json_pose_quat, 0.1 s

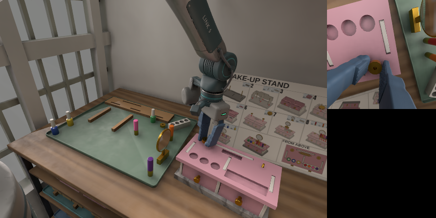R 601 -252 108, 0 0 -100, 54 84 0, 24. Base. Camera 111 -376 483, 75 44 -49, 52 -85 4
{"arm": {"position": [0.601, -0.252, 0.108], "rotation": [0.002, -0.279, -0.960, 0.001], "gripper": 0.024}, "base": [0.000, 0.000, 0.000]}

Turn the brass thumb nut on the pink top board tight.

{"arm": {"position": [0.605, -0.257, 0.108], "rotation": [-0.001, -0.525, -0.851, 0.001], "gripper": 0.017}}
